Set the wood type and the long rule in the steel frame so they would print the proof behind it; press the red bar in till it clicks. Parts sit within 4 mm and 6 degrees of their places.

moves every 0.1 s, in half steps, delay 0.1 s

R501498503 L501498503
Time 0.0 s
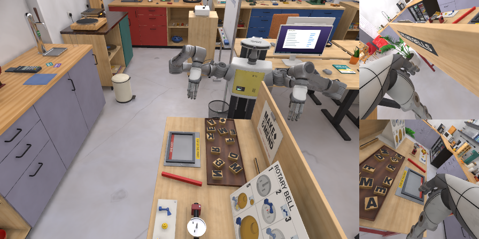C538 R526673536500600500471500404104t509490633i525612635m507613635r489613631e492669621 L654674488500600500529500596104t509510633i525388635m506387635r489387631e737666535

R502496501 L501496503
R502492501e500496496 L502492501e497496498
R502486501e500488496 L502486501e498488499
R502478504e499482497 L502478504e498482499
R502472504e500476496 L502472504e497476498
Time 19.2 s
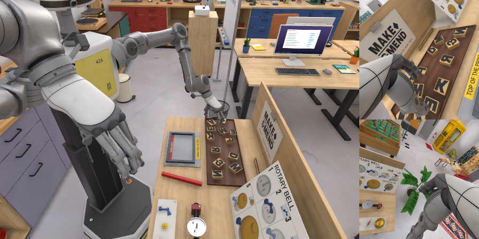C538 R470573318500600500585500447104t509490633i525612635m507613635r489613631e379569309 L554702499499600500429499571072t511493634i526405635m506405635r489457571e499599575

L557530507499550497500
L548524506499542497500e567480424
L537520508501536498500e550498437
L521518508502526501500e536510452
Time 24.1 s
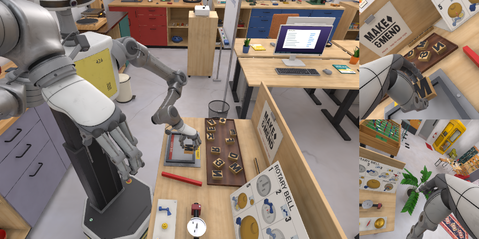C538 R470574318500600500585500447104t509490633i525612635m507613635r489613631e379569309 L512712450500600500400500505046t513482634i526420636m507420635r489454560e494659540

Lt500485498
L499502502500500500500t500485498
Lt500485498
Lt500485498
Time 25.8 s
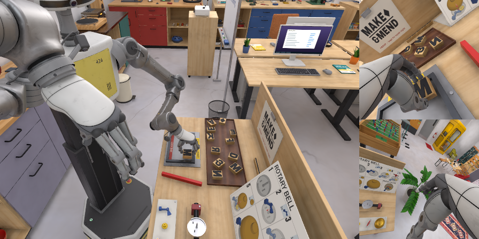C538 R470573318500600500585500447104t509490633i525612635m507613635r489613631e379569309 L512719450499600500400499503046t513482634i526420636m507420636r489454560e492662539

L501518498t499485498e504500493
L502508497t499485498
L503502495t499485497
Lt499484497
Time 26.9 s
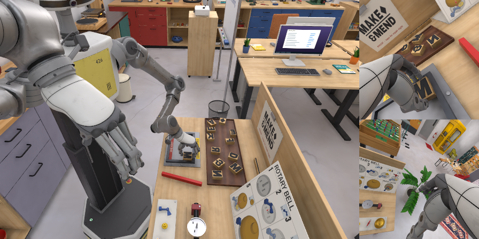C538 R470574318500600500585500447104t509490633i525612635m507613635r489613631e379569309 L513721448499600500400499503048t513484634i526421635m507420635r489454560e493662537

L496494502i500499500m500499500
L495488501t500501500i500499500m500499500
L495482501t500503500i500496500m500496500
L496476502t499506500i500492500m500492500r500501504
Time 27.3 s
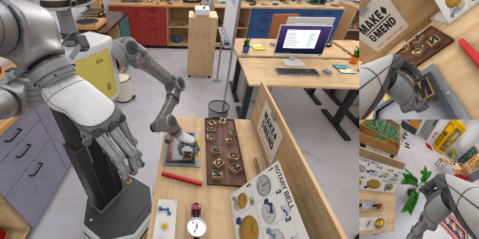C538 R470573318500600500585500447104t509490633i525612635m507613635r489613631e379569309 L512718448499600500400499503054t512486634i526417635m507417635r489454560e493662538

L500470507500502500500t499508500i500489500m500489500r500501506
L512464526500510500500t499508500i500489500m500490500r500501506
L525462548500520500500t499504500r500501506e524440561
L540474573500528500500t500501500i500497500r500501505e522414591
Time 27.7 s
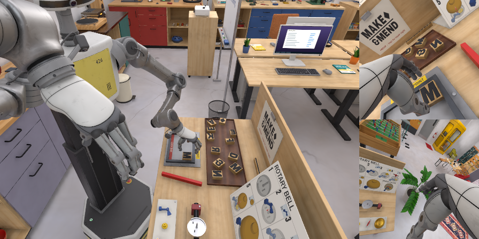C538 R470574318500600500585500447104t509490633i525612635m507613635r489613631e379569309 L515712453499600501401499511073t511494634i526405635m507406635r489455567e495655545

L549490588498534499500r500501504e514398604
L552498595498538499500e503388603
L549498596500538500500e496386591
L549498596500538500500e491388576
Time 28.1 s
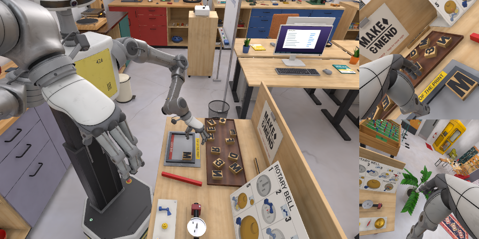C538 R470573319500600500585500447104t509490633i525612635m507613635r489613631e379569309 L527710475500600501408499540073t511494634i526405635m507405635r489456571e497632566

L550500594500538500500e488396563
L552500595497538501500e486404550
L552498595497538501500
L551498597500538500500
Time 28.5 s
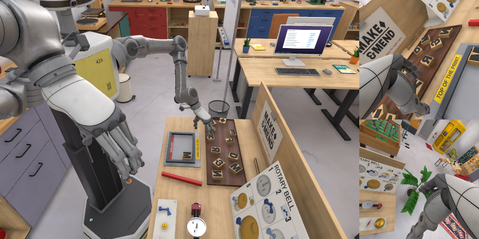C538 R470574318500600500585500447104t509490633i525612635m507613635r489613631e379570309 L537710492500600500421499562073t511494634i526405635m507405635r489456571e494611577

L551498597500538500500
L550500594498538499500
L550498591498536499500
L542500584500534500500
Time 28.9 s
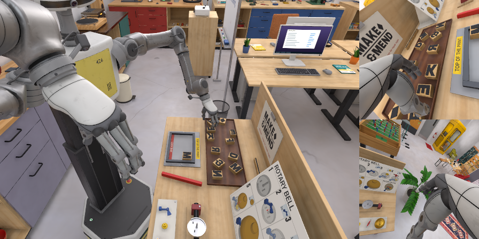C538 R470573318500600500585500447104t509490633i525612635m507613635r489613631e379569309 L550710515500600500444500583073t511494634i526405635m507405635r489456571e491602581

L536500569500528500500
L525502548500518500500
L512504526500510500500
L503502511
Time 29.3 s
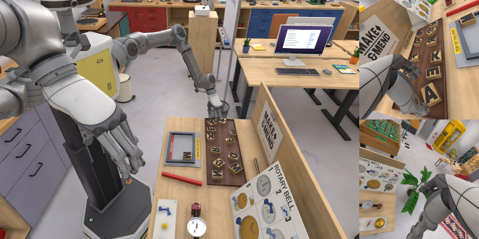C538 R470573319500600500585500447104t509490633i525612635m507613635r489613631e379569309 L555711523500600500455500589073t511494634i526405635m507405635r489456571e493601580

L499498502500502500500
hold
hold
hold
hold
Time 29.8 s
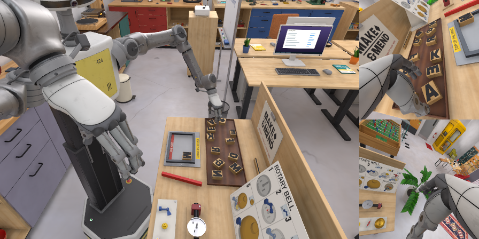C538 R470573318500600500585500447104t509490633i525612635m507613635r489613631e379569309 L555711523500600500456500590073t511494634i526405635m507405635r489456571e493601579

L496498500
hold
L496498500
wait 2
L497500501t500501500
L498508499t500498500i500504500m500504500
L499518497t501496500i500505500m500505500
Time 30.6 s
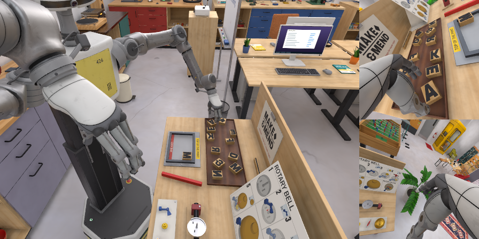C538 R470573318500600500585500447104t509490633i525612635m507613635r489613631e379569309 L555712523500600500456500590072t511494634i526406636m507406635r489456571e493602579

L499530497m500505500
L498538496t501496500i500505500m500505500
L497534498t501496500i500505500m500505500
L497524501i500505500m500505500
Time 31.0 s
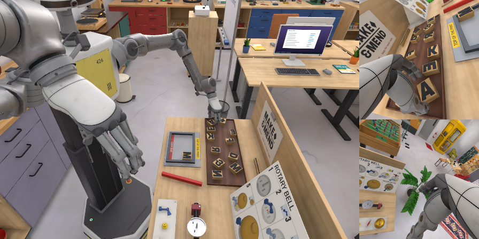C538 R470573318500600500585500447104t509490633i525612635m507613635r489613631e379569309 L555720523500600500456500590059t512488634i526413635m507414636r489456571e494609578

L497512501t501496500i500505500m500505500
Lt501496500i500505500m500505500
Lt501496500i500505500m500505500
Lt501496500i500505500m500505500
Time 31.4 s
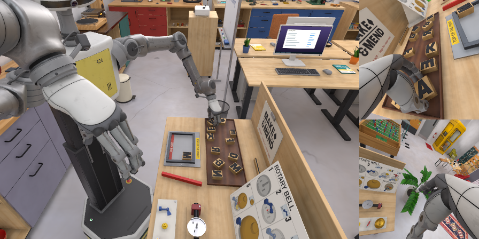C538 R470573318500600500585500447104t509490633i525612635m507613635r489613631e379569309 L555722523500600500456500590049t513484634i526419636m507419636r489456571e493610578

Lt500501500i500505500m500506500
Lt500498500i500501500m500501500
Lt501491499i500502499m500503498r500500498
Lt501484498i499504499m499504498r500500497
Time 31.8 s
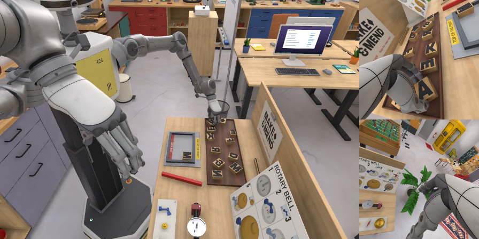C538 R470573318500600500585500447104t509490633i525612635m507613635r489613631e379569309 L555722523500600500456500590048t513485634i526421636m507421636r489456571e493610578

L497494501t501483498i499506499m499506498r500500497
L498490499t501484498i499508499m499508498r500500497
L498480499t501485498r500500497
L497468498500498500500t501485498r500500497
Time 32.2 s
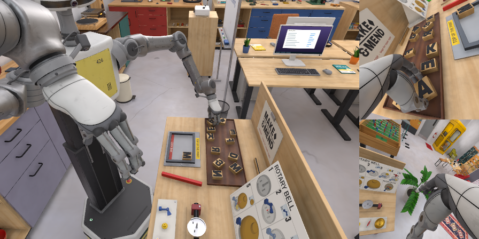C538 R470573319500600500585500447104t509490633i525612635m507613635r489613631e379569309 L555719523500600500455500590046t513483634i525421635m506421635r489456566e494609578

L488450488500494500500t501485498m500508498r500499497
L477438472500486500500t501485498r500499497
L458454446500472500500t501485498r500499497
L439480423500460500500t500485498r500499497
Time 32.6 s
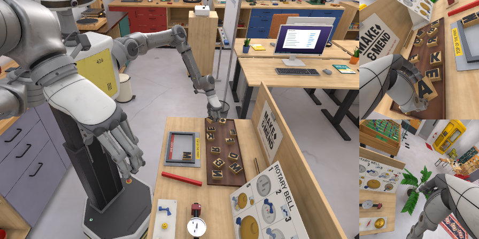C538 R470573319500600500585500447104t509490633i525612635m507613635r489613631e379569309 L549709514500600500442500582046t513483634i525421635m507421635r489455562e492600581

L432494412500456500500t500485498e491530504
L433498410500454500500t500485498r500499498e498546496
L436498409500454500500t500484497r500499499e504564486
L435500411500454500500t500484497e507580476
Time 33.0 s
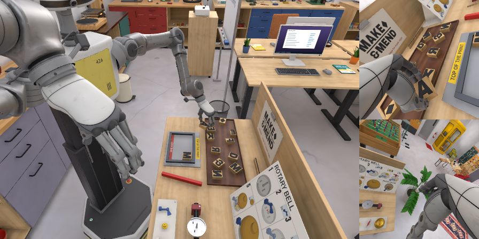C538 R470573318500600500585500447104t509490633i525612635m507613635r489613631e379569309 L535709495499600500418500557046t513483634i525421636m507421635r489454560e490609581

L433498410501454498500t500485497e509598466
L432500412501454498500t500485498e509616451
L434500413500456500500t500485498e506628433
L436500412500456500500t500485498e502634417
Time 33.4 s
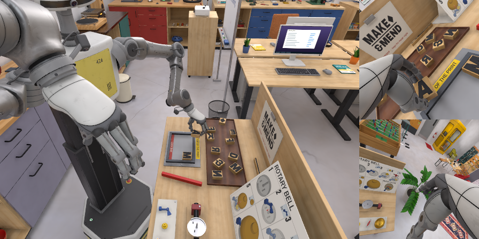C538 R470573318500600500585500447104t509490633i525612635m507613635r489613631e379569309 L522709476500600499404500526046t513483634i525421635m507421635r489454560e491632571

L441506420502458501500t500484498e496630404
L449512429503464499500t500484498e491612403
L466520456503478499500t500484498
L484524481t500484498
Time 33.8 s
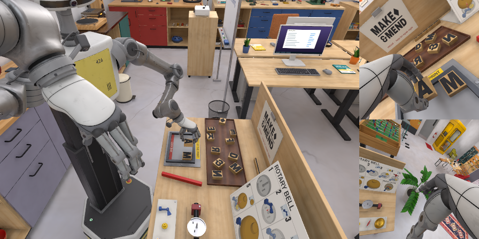C538 R470574318500600500585500447104t509490633i525612635m507613635r489613631e379569309 L513711464500600500400500505046t513483634i525421635m507421635r489454560e489654554

L495516497500498500500t500484498
Lt500484498
Lt500484498
Lt499484498
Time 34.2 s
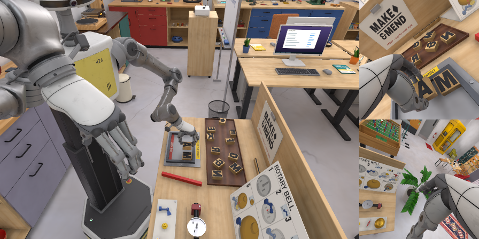C538 R470573318500600500585500447104t509490633i525612635m507613635r489613631e379569309 L512713463500600500400500504046t513483634i525421636m507421635r489454560e488656553

Lt499484497
Lt499484497
Lt499484497
L501498503t499485498
Lt499485498
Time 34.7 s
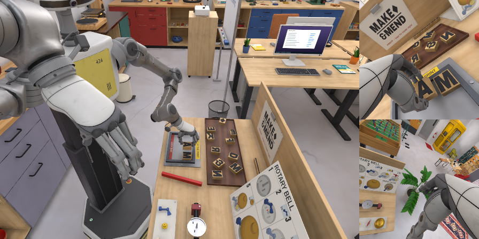C538 R470573318500600500585500447104t509490633i525612635m507613635r489613631e379569309 L513713463500600500400500504046t513483634i525421635m507421635r489454560e488656553

Lt499484498
Lt499484498
Lt499484498
L500504500t499484498
L500512500t499484498
L500522500499502502500t499484497
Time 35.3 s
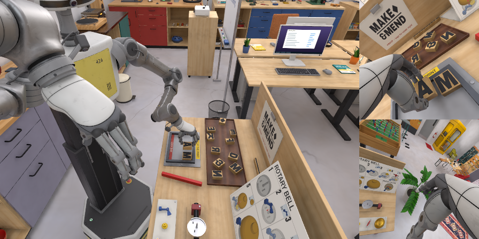C538 R470573318500600500585500447104t509490633i525612635m507613635r489613631e379569309 L513714463500600500400500504046t513483634i525421635m507421635r489454560e488656553

L503528499t499484497
L501526498t499484497
L501520498t498485498
L500512496t498485498
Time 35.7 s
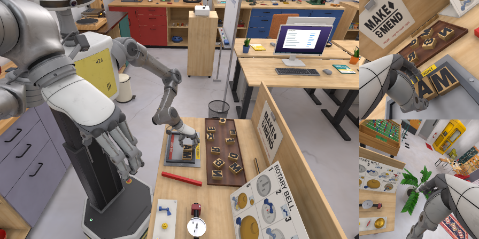C538 R470573318500600500585500447104t509490633i525612635m507613635r489613631e379569309 L514720462499600500400499505046t513483634i525421636m507421635r489454560e487658552

L501506494t498484498
L501502494t498484498
Lt498484498m500507499
Lt498483498m500506499
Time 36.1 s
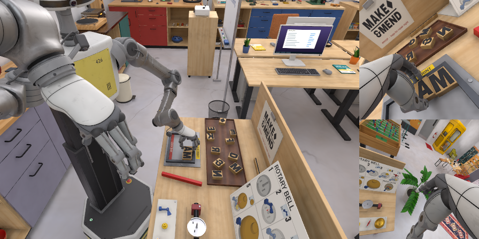C538 R470573318500600500585500447104t509490633i525612635m507613635r489613631e379569309 L514721461499600500400499505046t513484634i525422635m507422635r489454560e487659551

Lt498483497
Lt498483497i500506499
Lt499492499i500503499m500503499
L500500500t500500501i499500500m500501500
L497498501t500501500i500499500m500499500e507494500
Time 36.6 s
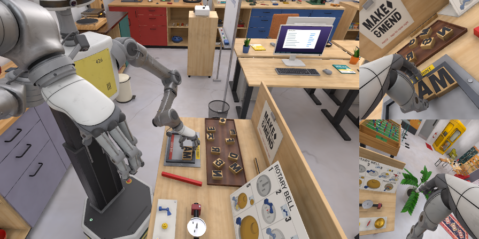C538 R470573318500600500585500447104t509490633i525612635m507613635r489613631e379569309 L514721461499600500400499505048t513486635i525422635m507422635r489454560e487659551

L497496501
L495492501t500500499i500499500m500498500
L492486502i500499500
L493480503t499504500i500495500m500495500
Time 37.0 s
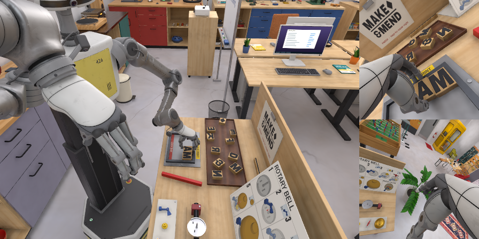C538 R470574318500600500585500447104t509490633i525612635m507613635r489613631e379569309 L513719461499600500400499505050t513486634i525420635m507420635r489454560e488658551

L496474502t499503500i500492500m500492500r500502505
L506468509500490500500t500501500r500503507
L522460518500470500500t500498500r500502508
L534466528500450500500t500497500r500501506e501512482
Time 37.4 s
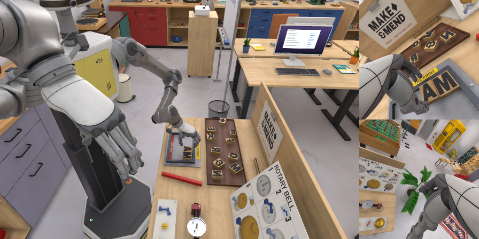C538 R470573318500600500585500447104t509490633i525612635m507613635r489613631e379569309 L515713463499600499400499495060t512488634i525413635m507412635r489456567e488657551

L544482539500436500500e495524474
L551494543501428498500r500500502e490532466
L550498545501424498500e488536458
L551500543501424498500e534494464
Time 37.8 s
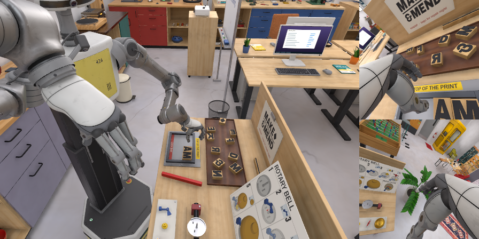C538 R470573318500600500585500447104t509490633i525612635m507613635r489613631e379569309 L527711473499600498419498442058t513486634i525412635m507412635r489457571e486663545

L552500541502426501500e601420480
L556496546503424499500e620388484
L558496552503422499500e589408481
L552496548502424501500e556440481
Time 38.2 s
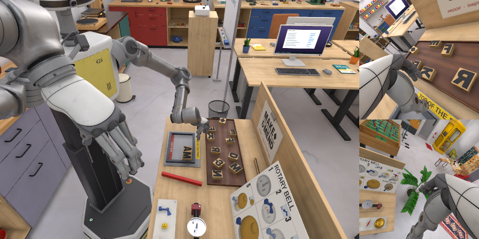C538 R470574318500600500585500447104t509490633i525612635m507613635r489613631e379569309 L539711482501600499462499408058t513486634i525412635m507412635r489457571e505646542

L548496544502428501500e539460479
L539498536502440501500e523478481
L527502526502462501500
L515504514500480500500
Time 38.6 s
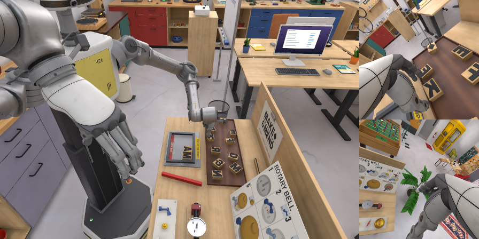C538 R470573318500600500585500447104t509490633i525612635m507613635r489613631e379569309 L546711488500600500499500400058t513486634i525412635m507412635r489457571e510641540

hold
hold
hold
hold
L497510501500500500500
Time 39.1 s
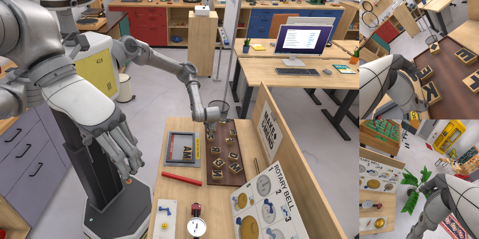C538 R470573318500600500585500447104t509490633i525612635m507613635r489613631e379569309 L547712488500600500500500400058t513486634i525412635m507412635r489457571e510641539

L497520498
L497530498
L497536501
L499532502
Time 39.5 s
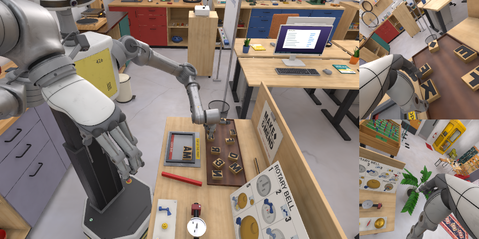C538 R470573318500600500585500447104t509490633i525612635m507613635r489613631e379569309 L546717488500600500500500400058t513486634i525412635m507412635r489457571e508644537

L499524502
hold
L497502501
hold
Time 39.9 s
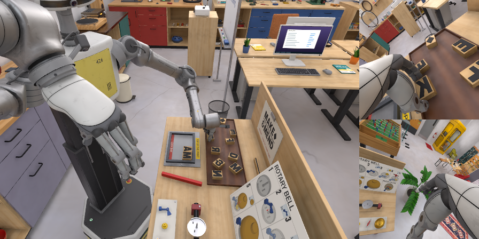C538 R470573318500600500585500447104t509490633i525612635m507613635r489613631e379569309 L546721488500600500500500400058t513486634i525412635m507412635r489457571e508646537

hold
Lt500498500i500502500m500502500
Lt501495500i500505500m500505500
Lm500505500
Lt501496500i500505500m500505500
Lt501496500i500505500m500505500
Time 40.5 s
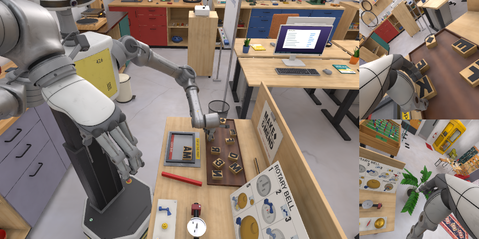C538 R470573318500600500585500447104t509490633i525612635m507613635r489613631e379569309 L546721488500600500500500400049t513482634i525417635m507417635r489457571e508646537

Lt499500500i501500500m500501500
Lt500494499i500501500m500502499
Lt501488498i500504499m500504498r500500497
Lt501485498i499506499m500506498
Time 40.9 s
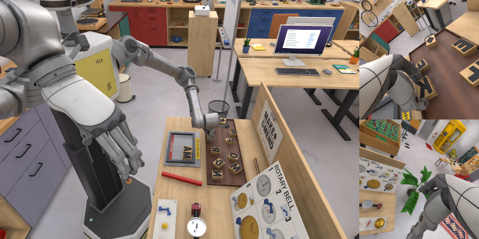C538 R470573318500600500585500447104t509490633i525612635m507613635r489613631e379569309 L546721488500600500500500400047t513481634i526418635m507418635r489456569e508646537

Lt501487498r500500497
Lt501486498i499508499m500508499r500500497
L499488502t501486498r500500497
L497474501t501486498r500499497
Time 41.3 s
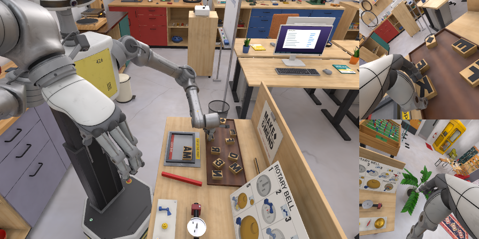C538 R470573318500600500585500447104t509490633i525612635m507613635r489613631e379569309 L546721488500600500500500400046t513480634i525419635m507418635r489456566e508645537

L491452499500508500500t501486498r500499497
L484438495500520500500t501485498r500499497e516466517
L471450490500540500500t501485498i500507499r500499497e514464520
L458472484502558501500t501485498e506474520
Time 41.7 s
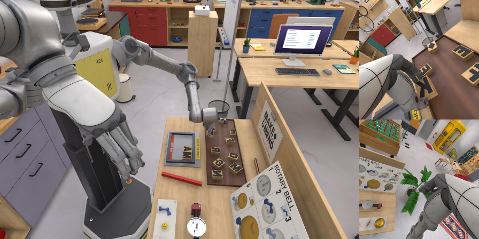C538 R470573318500600500585500447104t509490633i525612635m507613635r489613631e379569309 L543710487501600500484500401046t513481634i526419635m507419635r489455562e510639541

L449490480502566501500t501485497r500499498e502482520
L450496479500568500500t501485497r500499499e500482519
L450498479499568502500t501485497e497484520
L450500481499568502500t501485498r500499500e499482521
